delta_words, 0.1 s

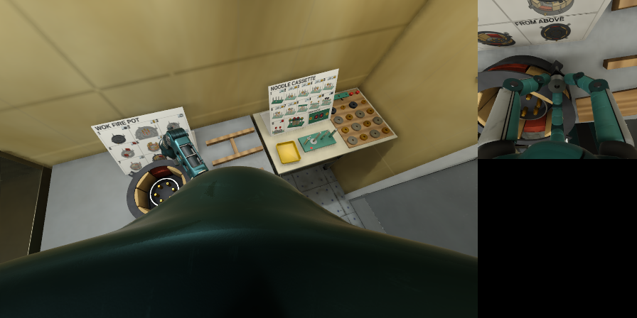R -296 775 354, 1 100 -1, 94 -1 -33, 27, tips 0 -22 152, 19 11 153, -18 10 153. Base. Camera 911, 0 91 41, 100 0 0

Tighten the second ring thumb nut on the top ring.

R away 2 ccw 29 open 6t500497499i504502499m496502499 B500500500
